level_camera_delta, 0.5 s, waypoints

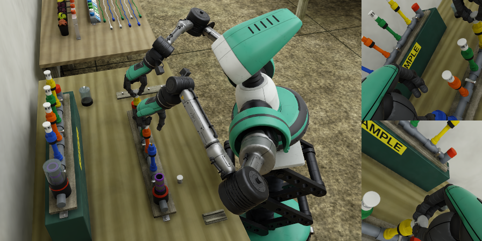R -175 813 1074, -4 100 6, -99 -3 -10, 7, tips 15 37 124, 24 58 125, 6 60 125, -10 43 55, -22 42 51. L -99 761 831, 0 100 0, 94 0 -33, 35, tips 15 -22 124, 24 -72 125, 6 -72 125, -10 -40 66, -22 -39 59. Base. Camera 1001, 0 67 75, 100 1 0

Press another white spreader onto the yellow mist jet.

R500499500500500500506t500497500i500502500m500503500r500500500l501500501 L500501500500500500501t500501500i500499500m500501500r500500499l500500500 B500500500
